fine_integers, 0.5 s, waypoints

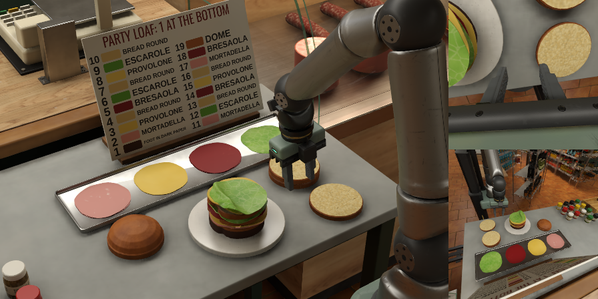R 20 -377 105, -12 0 -99, -99 1 12, 44. Camera 820 605 1070, -43 -69 -58, -84 53 -1
2005,-37656,10525,21534,-21640,-1271,4406

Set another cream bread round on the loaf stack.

-2069,-36382,6344,21284,-21362,-1826,4406
